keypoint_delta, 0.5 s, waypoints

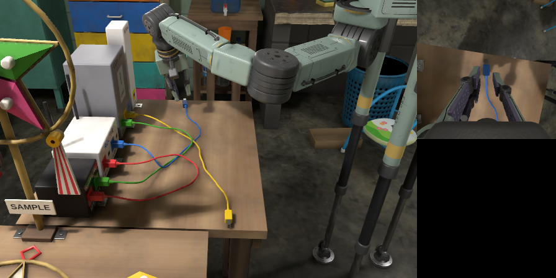R -80 527 1061, 18 95 27, 97 -21 9, 24. Base. Camera 1387, 0 55 83, 100 0 0

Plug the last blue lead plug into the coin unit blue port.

R508535501498500500498500501 B500500500
